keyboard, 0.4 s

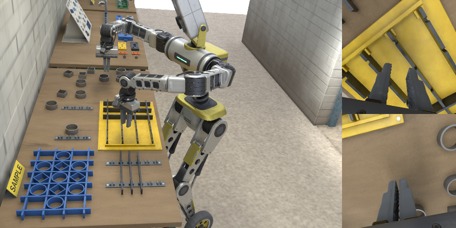R -260 823 1810, 0 100 0, -99 0 -14, 4. L -112 879 1388, -1 100 1, -75 -1 66, 24. Base. Camera 975, 5 51 86, 100 -10 0

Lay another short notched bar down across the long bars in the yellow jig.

R> z3 L> d2 s76 q17
